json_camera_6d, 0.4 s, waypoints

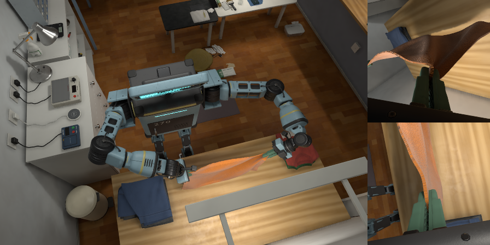R 28 267 1293, 42 30 86, 24 87 -43, 3. L 442 181 1336, -70 45 55, 69 65 33, 3. Base. Camera 2414, -1 -44 -90
{"right": {"position": [0.028, 0.267, 1.293], "rotation": [0.872, -0.389, -0.297, 0.244, 0.872, -0.425], "gripper": 0.003}, "left": {"position": [0.442, 0.181, 1.336], "rotation": [0.207, -0.610, 0.764, 0.685, 0.649, 0.332], "gripper": 0.003}, "base": [0.000, 0.000, 0.000]}

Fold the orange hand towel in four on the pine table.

{"right": {"position": [0.028, 0.266, 1.293], "rotation": [0.872, -0.391, -0.295, 0.247, 0.871, -0.425], "gripper": 0.000}, "left": {"position": [0.442, 0.181, 1.338], "rotation": [0.173, -0.641, 0.748, 0.695, 0.618, 0.369], "gripper": 0.000}, "base": [0.000, 0.000, 0.000]}
